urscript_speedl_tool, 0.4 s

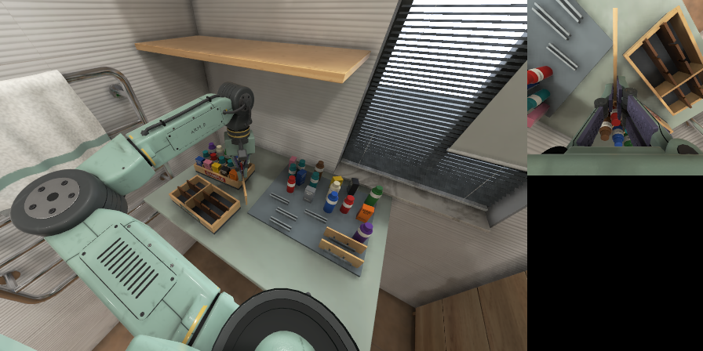R -73 408 440, -2 100 -3, -98 -2 -20, 4. Base. Camera 545, 0 69 72, 100 0 0

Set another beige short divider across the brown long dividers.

speedl(in_tool([-0.007, 0.086, 0.015, -0.01, 0.02, 0.70]), a=5)
rq_move(255)
set_base([0.000, 0.000, 0.000])
